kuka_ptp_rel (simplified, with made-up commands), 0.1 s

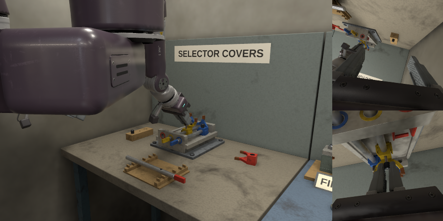R joints -1 71 8 90 43 -37 -8, 589 -271 101, 58 -40 -71, 58 81 2, 12. L joints 10 40 59 79 -61 -58 9, 472 92 145, 54 -66 -53, 72 69 -12, 94. Torso joints 850. Camera -311 -296 345, 97 10 -22, 11 -99 -1

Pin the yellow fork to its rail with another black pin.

R: PTP_REL {A1 0.05, A2 0.42, A3 -0.01, A4 -0.42, A5 -0.05, A6 0.01, A7 0.00}
R: GRIP(6.3)
